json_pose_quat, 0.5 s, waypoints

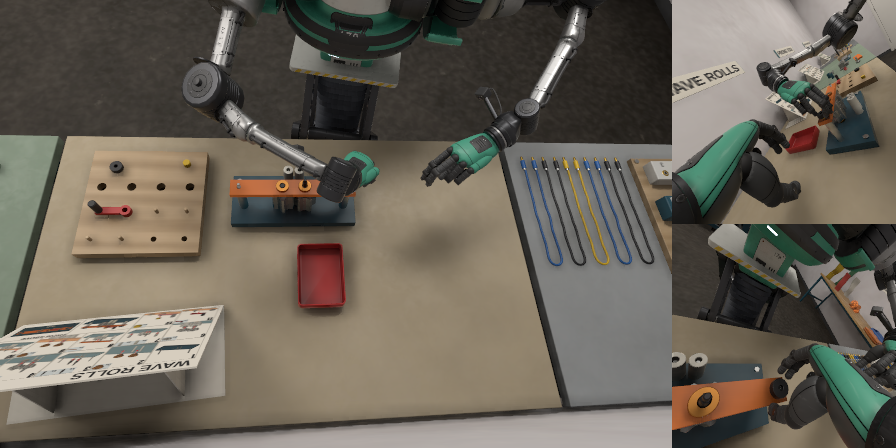R 370 48 139, -4 1 -100, -91 42 4, 44, tips 15 17 125, 24 76 126, 7 76 126, -10 40 66, -21 39 60. L 338 243 175, 32 -38 -87, -55 67 -50, 50, tips 15 -14 124, 24 -79 126, 6 -79 126, -10 -41 66, -22 -39 59. Base. Camera 827 5 924, -41 3 -91, -13 99 9
{"right": {"position": [0.370, 0.048, 0.139], "rotation": [0.014, 0.538, -0.843, -0.013], "gripper": 0.044, "thumb": [0.015, 0.017, 0.125], "index": [0.024, 0.076, 0.126], "middle": [0.007, 0.076, 0.126], "ring": [-0.010, 0.040, 0.066], "little": [-0.021, 0.039, 0.060]}, "left": {"position": [0.338, 0.243, 0.175], "rotation": [0.088, -0.324, 0.910, -0.243], "gripper": 0.050, "thumb": [0.015, -0.014, 0.124], "index": [0.024, -0.079, 0.126], "middle": [0.006, -0.079, 0.126], "ring": [-0.010, -0.041, 0.066], "little": [-0.022, -0.039, 0.059]}, "base": [0.000, 0.000, 0.000]}

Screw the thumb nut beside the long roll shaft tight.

{"right": {"position": [0.369, 0.048, 0.138], "rotation": [0.014, 0.538, -0.843, -0.012], "gripper": 0.029, "thumb": [0.015, 0.025, 0.125], "index": [0.024, 0.067, 0.126], "middle": [0.007, 0.067, 0.126], "ring": [-0.010, 0.040, 0.065]}, "left": {"position": [0.339, 0.243, 0.176], "gripper": 0.051, "thumb": [0.016, -0.014, 0.124], "index": [0.024, -0.080, 0.126], "ring": [-0.010, -0.041, 0.065], "little": [-0.021, -0.039, 0.059]}}
